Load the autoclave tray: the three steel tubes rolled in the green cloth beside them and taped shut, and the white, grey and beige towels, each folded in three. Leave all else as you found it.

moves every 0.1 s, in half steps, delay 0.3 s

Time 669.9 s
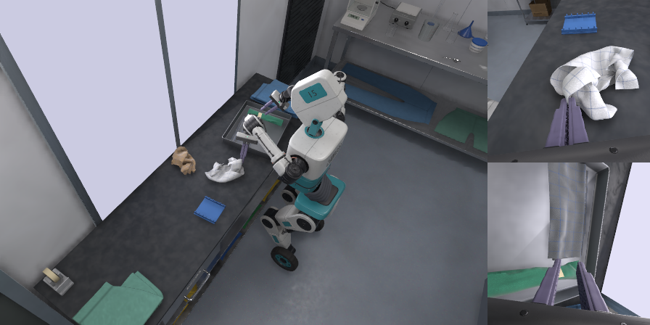C551 R549879662444581519428441537030e658818673 L513900571479569430404500529002e524809559

L496462497507514495500
L494462497507514493500
L492462497509516493500
L490464496510520491500
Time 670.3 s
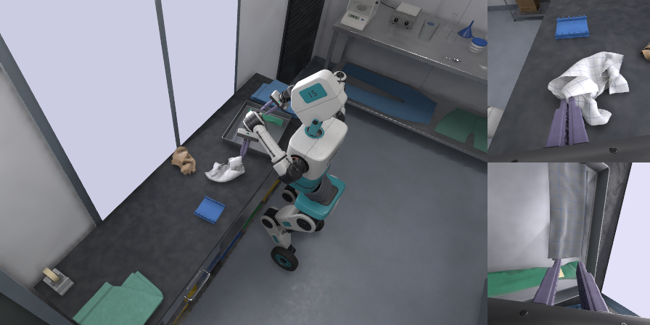C551 R549879662444581519428441537030e658818673 L512891571474573437407500538002e523798554

L490464496510524490500
L489464496510526488500
L489462494510528488500
L489464494510530488500
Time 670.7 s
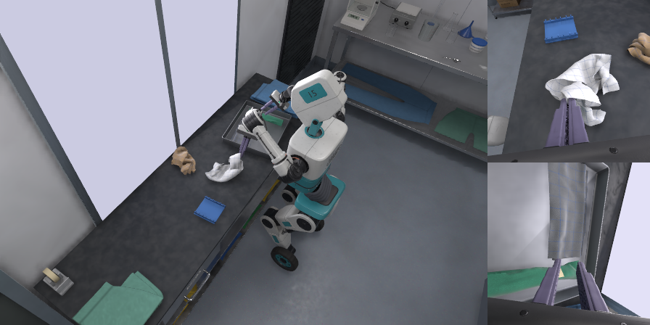C551 R549879662444581519428441537030e658818673 L510883570470579447414502551002e521789546

L489464496510532488500e487468435
L489462496510532488500e489472435
L489462496508534487500
L489462496508534489500
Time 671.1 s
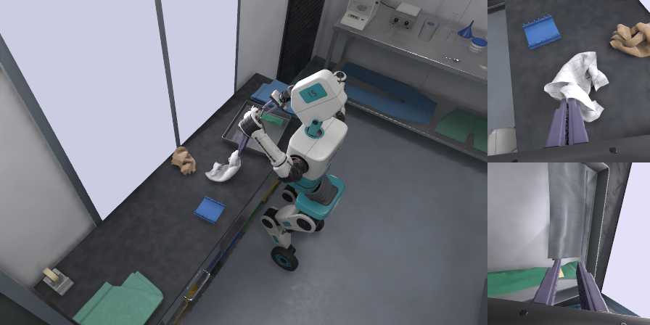C551 R549879662444581519428441537030e658818673 L508875569468586461427504569002e518781533

L489462496508534491500
L490462496505532493500
L490462498503532494500
L490460498502532498500
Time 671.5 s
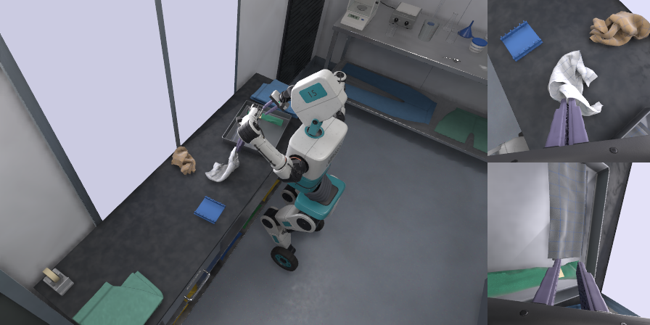C551 R549879662444581519428441537030e658818673 L505867568467591476448503585002e515777518

L490460498502532498500
L492462499500532498500
L492462499500532498500e501498460
L492462499500532498500e501500460
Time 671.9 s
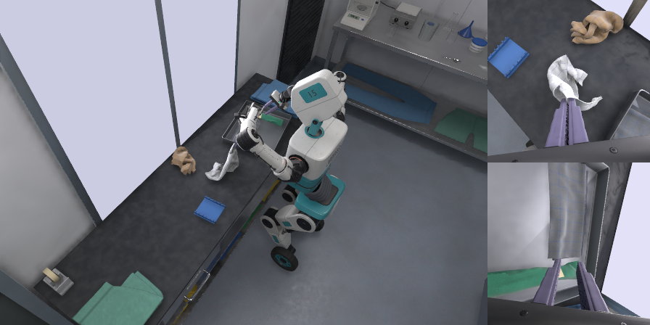C551 R549879662444581519428441537030e658818673 L504858567465593487471502596002e514776506

L492460499498534498500e496506463
R498496500498500498500 L492462499498534498500e496508465
R496492497496500497500 L492460501501534496500e496508465
R495486495492500499500 L494460501499534496500e496508467
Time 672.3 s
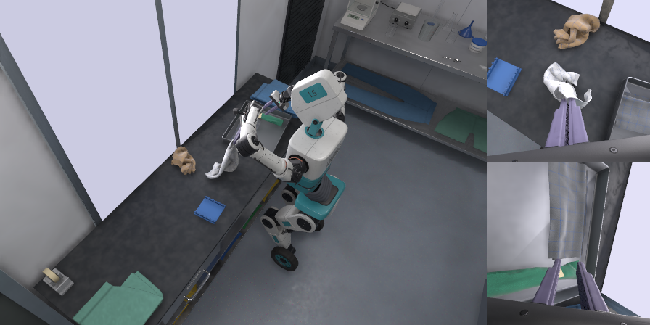C551 R549879662444581519428441537030e658818673 L502850567465594497496502600002e513776497

R493482493488500498500 L494462499498536498500e496510473
R490476490484498497500 L496462501500536498500e496510475
R486470487480498497500 L496462501500534498500e498508477
R486466485478498496500 L497462504500534498500
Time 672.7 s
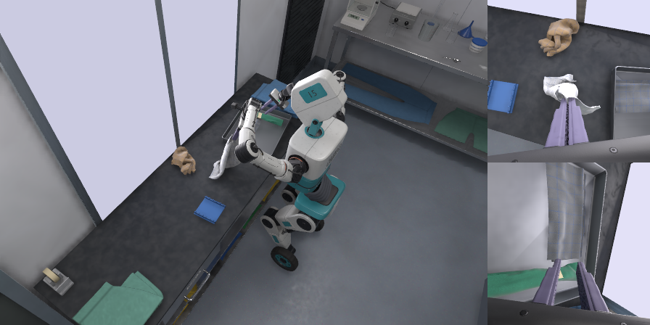C551 R548877661445582515427444539030e657817673 L500841567468595505522502597002e513778489

R487462484478498498500 L499462504500534498500
R485460481476498498500 L499460504500532498500
R483458479474498498500 L499460506502532500500
R481458479474498498500 L499460506502534502500
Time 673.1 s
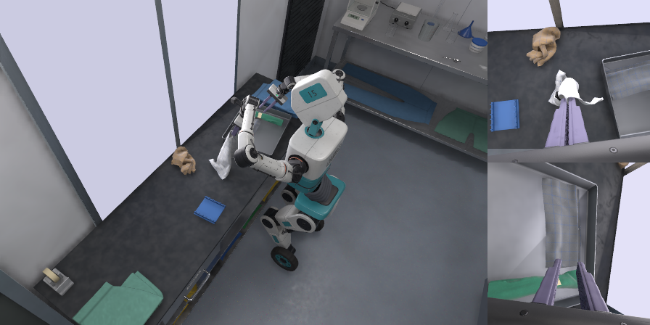C551 R545870659447585502425452546030e655815673 L500832567472595514547501588002e512780484

R481458479474498498500 L501460506501536504500
R483458479476496498500 L501460508503534507500
R484462477478496498500 L501458508505534509500e504498490
R485466479478498498500 L501458508505534509500e506496491
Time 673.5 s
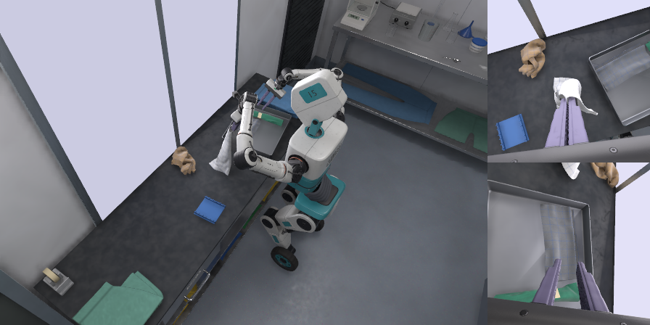C551 R542861654449585485423464553030e651813673 L499823569476595522568500573002e511781482

R485468479480498501500 L501458508503534509500
R486470477482498501500 L501460508502534511500
R486472475484496501500 L503462509504534511500
R486472473481496503500 L503462507504532511500
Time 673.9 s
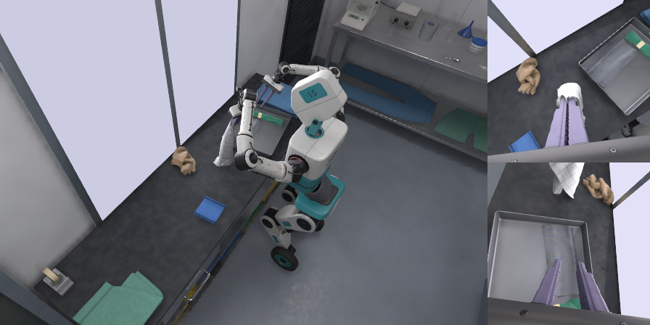C551 R538852649451582470422474556030e645811673 L500814570477593530585503553002e512781481

R487472471481496503500 L501462506504532511500
R485470467481496503500 L503466509502530511500
R484470465481496505500e486496500 L501468506503528509500
R484470463481496505500 L503468509502528511500
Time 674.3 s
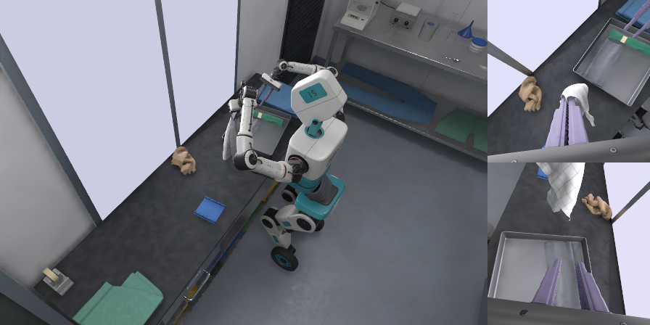C551 R536847644452577459420481557030e642811673 L500807572478590537594509533002e512782481

R484470463481496505500 L503468509504526513500
R484470463479496505500 L503468509504528513500
R484470463479494505500 L503468509504530515500e506496501
R484472463481494505500 L503468509504530515500
